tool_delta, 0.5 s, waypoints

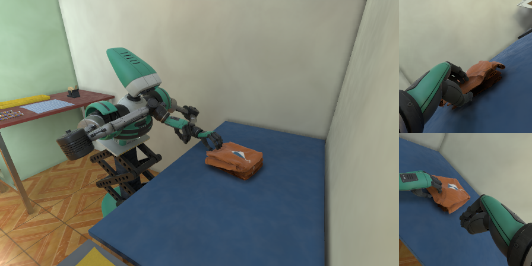R -62 431 878, 26 96 -3, 95 -27 -14, 0, tips 14 39 123, 21 48 125, 4 49 125, -12 51 121, -28 53 109. L 90 539 984, 54 65 -54, -44 76 47, 32, tips 15 -23 124, 21 -70 126, 4 -70 125, -12 -70 121, -27 -72 109. Base. Camera 585, 0 41 91, 100 -1 0

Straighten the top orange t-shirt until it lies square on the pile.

Rt501504499i501502500r500500500l500501500 L500496493500500500499t500500500m500499500r500499500l500500500
